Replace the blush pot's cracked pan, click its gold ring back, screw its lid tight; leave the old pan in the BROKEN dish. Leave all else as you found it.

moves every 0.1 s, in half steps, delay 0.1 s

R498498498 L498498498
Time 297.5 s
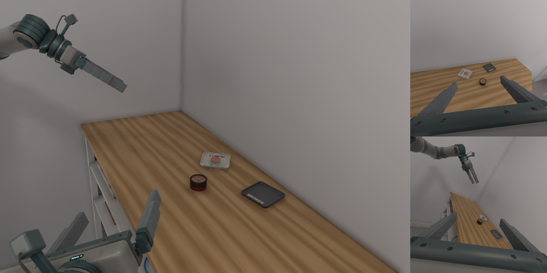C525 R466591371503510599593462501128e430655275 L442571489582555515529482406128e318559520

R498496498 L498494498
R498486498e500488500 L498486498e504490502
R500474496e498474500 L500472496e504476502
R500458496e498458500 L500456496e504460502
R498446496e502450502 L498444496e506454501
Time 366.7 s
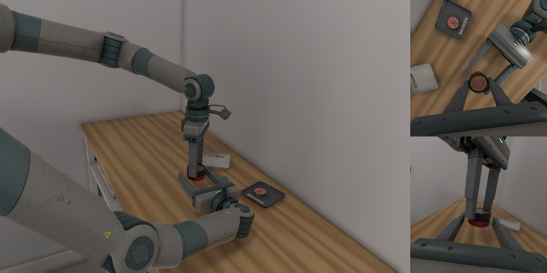C525 R496638482454503589589500546083e467608367 L498633477500600500477500403057e426550520

R501496490 L500498498500498500500
R509494473
R523494449 L498498498500498500500
R536494426 L498496498502498500500
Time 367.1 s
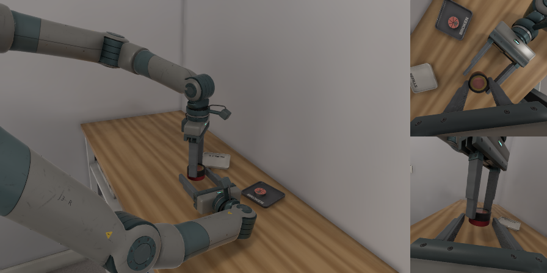C525 R497638479453504588588500547083e468607366 L498633477500600499477500403057e426550520

R545488409 L501500506502492500500
R548478400 L504506520500482500500
R548468400 L508514535500472500500
R546460405 L509520545500466500500
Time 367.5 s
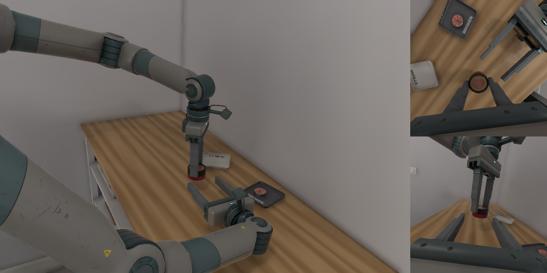C525 R505635464454504589589500546083e471608356 L499634479500600500484500401057e426550520

R541462417e519496452 L509530543500468500500
R531468434e516494466 L506540536500476500500
R519478456 L505548524502486500500
L501552512
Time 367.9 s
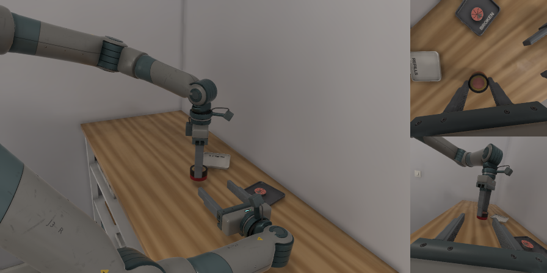C525 R512630450454504588589500546083e474609345 L500640487500600500502500400057e424553520

R503494490 L498550502
L498540500
L498526500
hold
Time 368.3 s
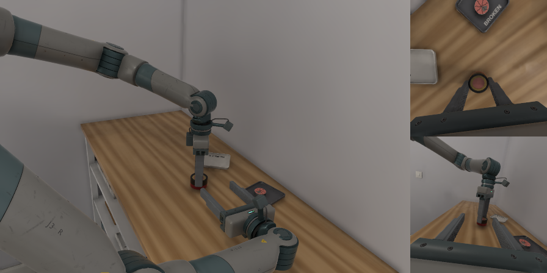C525 R514629448453504588588500547083e475608343 L501649488500600500503500400057e424558518

hold
L498498498
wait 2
L498498498500498500519
hold
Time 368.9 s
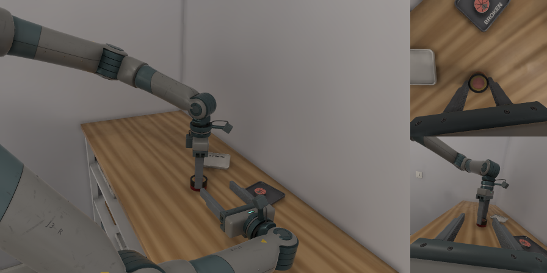C525 R514629448453503588588500547083e475608343 L501650488500600501503501400057e424559518

hold
hold
L498488500e504490500
L498470500e503478506
L496446498500500498500
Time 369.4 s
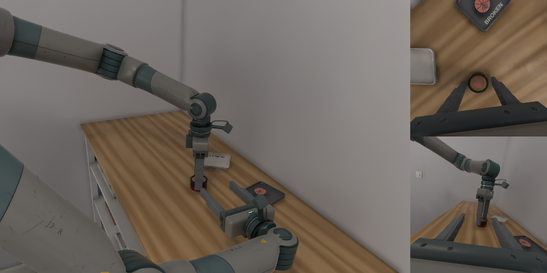C525 R514629448453503588588500547083e475608343 L501650488500600500504500400076e424558518

L489428495500500496503
L481422494503500490517
L473428493508500479500
L463438490511500469510
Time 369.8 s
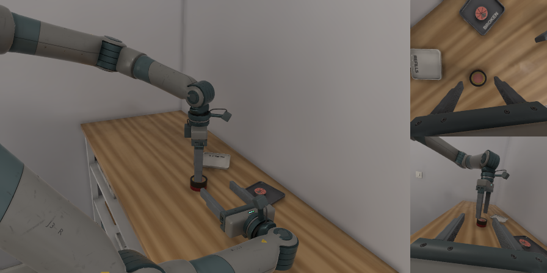C525 R514629448453503588588500547083e475608343 L500639487503600501504501400093e422552522

L456444487510500465500
L456450485511502467500
L464458486509500471500
L475470489506500479500
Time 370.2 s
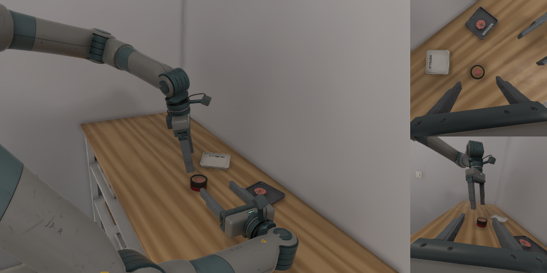C525 R513629448453503588588500547083e475608343 L493629485523597508505507400103e411549531

L483480492503500488500
L489488495501500494500
hold
hold
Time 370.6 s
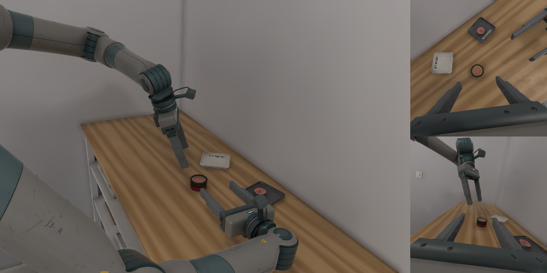C525 R514629448453503588588500547083e475608343 L489624484532594510506509401103e406548534

hold
hold
hold
hold
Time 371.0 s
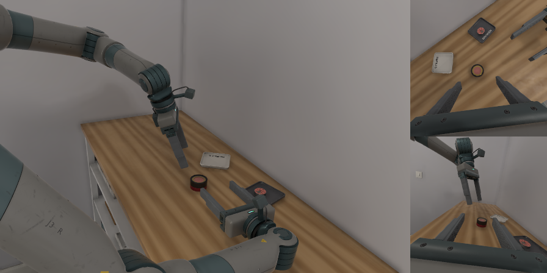C525 R513629448453503588588500547083e475608343 L489624484533594511506509401103e406548534

hold
hold
hold
hold
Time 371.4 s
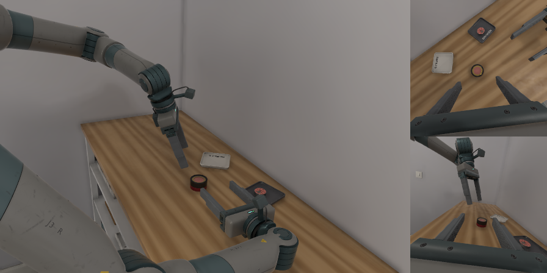C525 R513629448453503588588500547083e475608343 L489624484533594511506509401103e406548534

done
